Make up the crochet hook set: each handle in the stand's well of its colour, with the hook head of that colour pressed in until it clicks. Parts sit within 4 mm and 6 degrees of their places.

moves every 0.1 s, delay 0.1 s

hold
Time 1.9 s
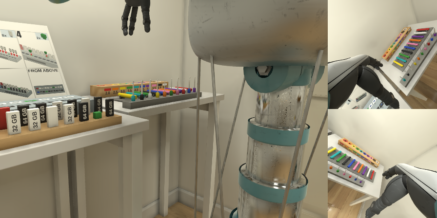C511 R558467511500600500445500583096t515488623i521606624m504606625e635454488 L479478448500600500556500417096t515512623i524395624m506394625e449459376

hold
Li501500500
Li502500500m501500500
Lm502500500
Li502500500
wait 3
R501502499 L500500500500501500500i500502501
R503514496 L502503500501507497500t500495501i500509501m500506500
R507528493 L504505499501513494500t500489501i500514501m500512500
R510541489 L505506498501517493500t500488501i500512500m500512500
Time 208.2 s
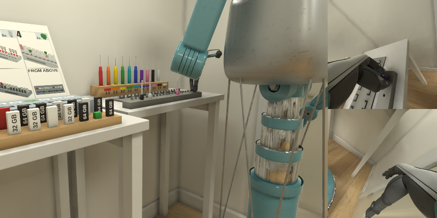C511 R633596529500600501440499580096t515488623i521606624m504606625e674489479 L533529529500600500507500400006t515465624i524445625m507443625e517499437

L500496500t501491498i499504499m500504499
L500488500t501492498
L499477504500499501500
L499466511500497501500i499505498
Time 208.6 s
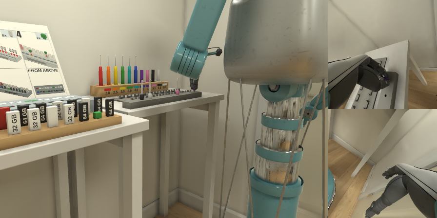C511 R633596529500600501440499580096t515488623i521606624m504606625e674489479 L533526529500600500507500400005t515464624i524445626m507444625e517499438

L496462522501495500500e491490535
L491465532501495500500e477480543
L480472536500495500500e472475541
L467479532500495500500e477478530
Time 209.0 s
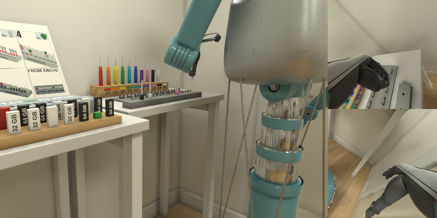C511 R633596529500600501440499580096t515488623i521606624m504606625e674489479 L531511540499600501513501401005t515464624i524445625m507444625e512495451

L457484526501495500500
L452487521501495500500
L450488519501495500500t501491497m499505497
L449489518501495500500t501490496i498505498
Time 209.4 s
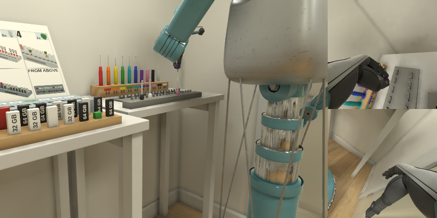C511 R633596529500600501440499580096t515488623i521606624m504606625e674489479 L513505550500600501521501402005t515464624i524445625m507444625e504487461

L449489518501495501500t501488496i498506498m499506497
L450489518501494501500
L450490518501494500500i499507498
L450490517501495500500
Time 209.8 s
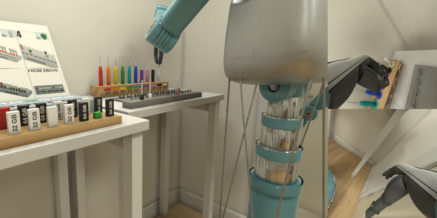C511 R633596529500600501440499580096t515488623i521606624m504606625e674489479 L492500558499600502528502404004t515463624i524445625m506444625e498479466

L455493515501495501500
L464497513501495501500
L477503509501496501500
L490509504
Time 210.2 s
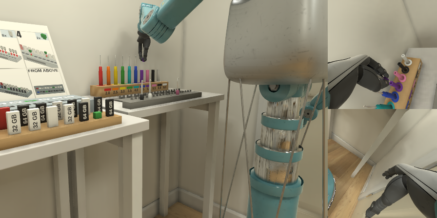C511 R633596529500600501440499580096t515488623i521606624m504606625e674489479 L475498563499600502534502406004t515463624i524446626m506444625e494471471

L498511500
L501509499
L500506500
hold
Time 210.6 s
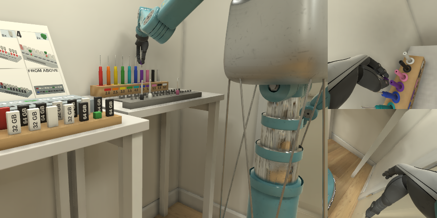C511 R633596529500600501440499580096t515488623i521606624m504606625e674489479 L473502564499600503536503407004t515463624i524446626m506444625e494471471

hold
hold
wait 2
L501502500
L501504500
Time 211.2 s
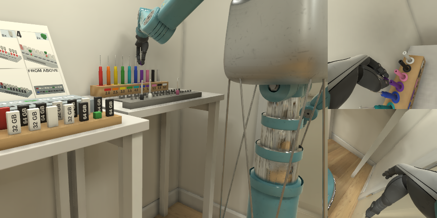C511 R633596529500600501440499580096t515488623i521606624m504606625e674489479 L473502565499600503536503407004t515463624i524446626m506444625e495472471

L501506500
L500506500
L500506501
L500505501
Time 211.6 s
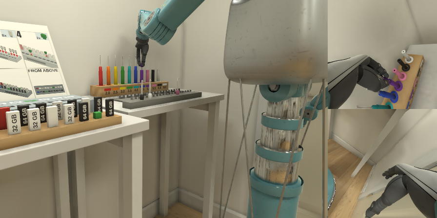C511 R633596529500600501440499580096t515488623i521606624m504606625e674489479 L473505565499600503536503407004t515463624i524446626m506444625e495472471

hold
hold
hold
L500503500t501494498i499503499m500503499
L500506500t500499500i500501500m500501500
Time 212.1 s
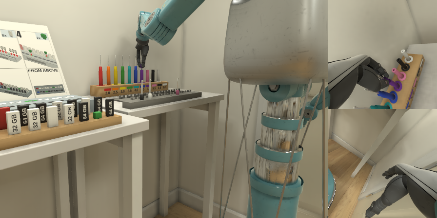C511 R633596529500600501440499580096t515488623i521606624m504606625e674489479 L473506565499600503536503407004t515463624i524446626m506444625e495473471

L500506500t500501500i500499500m500499500
L500502500t500502500i500498500m500498500
L500494499t500502500i500498500m500497500
L500488499t500502500i500498500
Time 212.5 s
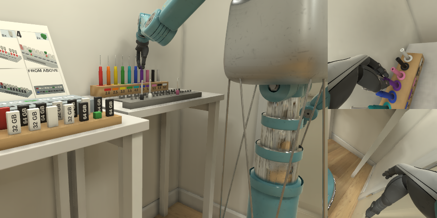C511 R633596529500600501440499580096t515488623i521606624m504606625e674489479 L473507565498600503536503407007t515465624i525444626m506443625e496473471

Li500498500
L500496500i500496500
Lm500499500
Li499498500
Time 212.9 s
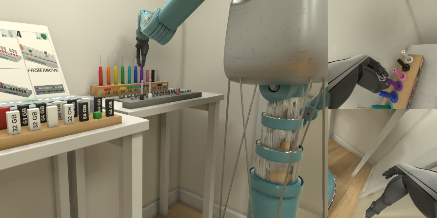C511 R633596529500600501440499580096t515488623i521606624m504606625e674489479 L473504564499600503536503407011t515467624i524441626m506440625e495473471

hold
L500501500t500497500i499506499m500504500
Lt500496500
L500502500i500506500m500505500
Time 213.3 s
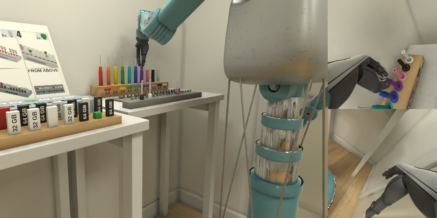C511 R633596529500600501440499580096t515488623i521606624m504606625e674489479 L473504564499600503536503407009t515466624i524442625m506441625e495473471

L500501500t500497500i500504500m500505500
L500504499t500497500i500504500m501505500
L501511498t500497501i500504500m500505500
L501515498t500499499i500501499m500501499
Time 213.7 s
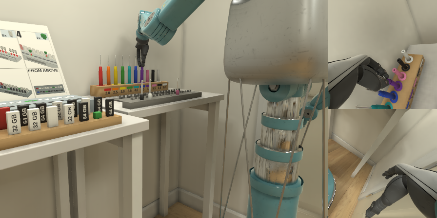C511 R633596529500600501440499580096t515488623i521606624m504606625e674489479 L473505564498600503536504407001t515463624i524447626m506447626e495473471

L501516498t501490496i499504498m499504497
L500512498t502482492i498507496m499508495
L499502499t503479492i497510496m499510495
L499496500
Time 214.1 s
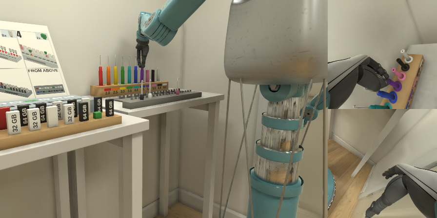C511 R633596528500600501440499580096t515488623i521606624m504606625e674489479 L473506565498600504536505407000t514462623i524448625m506447625e496474470

Lt503483493i498509496m500507496
L500498500t502490496i498508497m501502499
Lt501494498i499506498m501501500
Lt500497499i498505498m500501500
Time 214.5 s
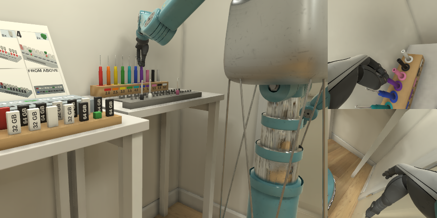C511 R633596529500600501440499580096t515488623i521606624m504606625e674489479 L473505564499600503536503407000t516453621i524448625m506452622e495473471

Lt500499500i499505498m500500501
Lt500497499m500501500
Lt500495498i498506498m500502499
Lt500499500i499502499m500498500
L500501500t499507501i500496500m500492501
L500502500t499512502i501491500m501487502
L500503500t499513502i501490500
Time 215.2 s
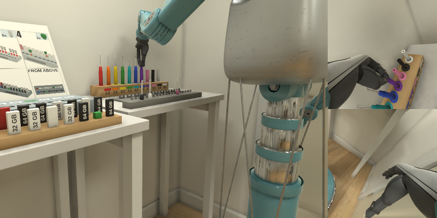C511 R633596529500600501440499580096t515488623i521606624m504606625e674489479 L473505564499600503536503407000t516455622i524448625m506450623e495473471

L500506500m501490503
L499509500i500494501m501491503
L499510500t500501501i499495502m501490504
Li498497501m500492503
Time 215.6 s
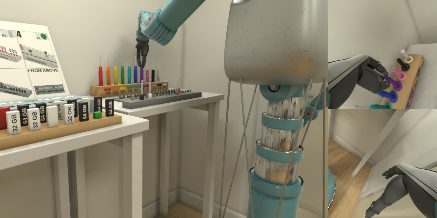C511 R633596529500600501440499580096t515488623i521606624m504606625e674489479 L473506564498600504536504407012t515468624i525439625m506442624e496473471

Lm500491503
Li499500500m500497501
Li500502500m500503499
Lt500495500i500505500m500507499
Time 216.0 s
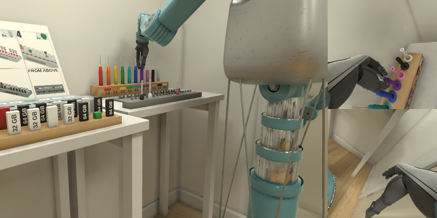C511 R633596529500600501440499580096t515488623i521606624m504606625e674489479 L473508564498600503536503407018t515468625i523436626m506434627e496474471

L500501500t500494500i500507500m500507499
L500502500i500506500m500506500
Lt500497499i500503499m500502499
L500500500t501492497i500504498m500504498
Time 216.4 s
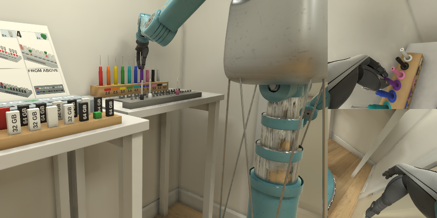C511 R633596529500600501440499580096t515488623i521606624m504606625e674489479 L473508564498600503536503407007t515464625i524442626m506441626e496474471

L500498500t501488495i499505497m500505497
L500496500t501488496i499505498
L500496500t501487496i499506498m499506498
Lm499506497
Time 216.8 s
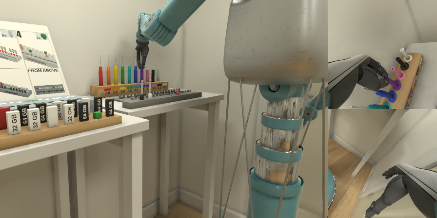C511 R633596529500600501440499580096t515488623i521606624m504606625e674489479 L473507564499600503536503407005t515462624i524443625m507442625e496474471

Li498507498
Lm500507497
hold
hold
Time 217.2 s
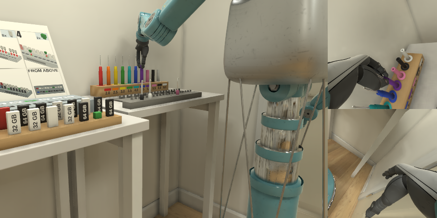C511 R633596529500600501440499580096t515488623i521606624m504606625e674489479 L473507564499600503536503407003t516461624i524443625m506442625e496473471

L500503500t501491497i499505498m500505498
L500505500t500497499i500502499m500502499
Lt500501500i500499500m500499500
L500499500t500501500
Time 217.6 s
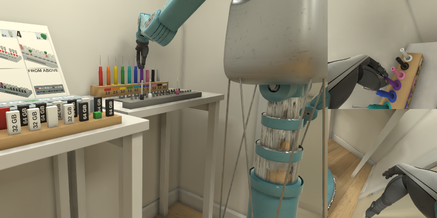C511 R633596529500600501440499580096t515488623i521606624m504606625e674489479 L473508564499600503536503407004t516461624i524443625m506442625e496474471

L500489500500501500500t500502500i500498500m500498500
L500477500500503500500t500502500i500497500m500497500
L501463499499504499500t500507500i500494500m500494500
L504456495499504499500t500507500i500494500m500493500
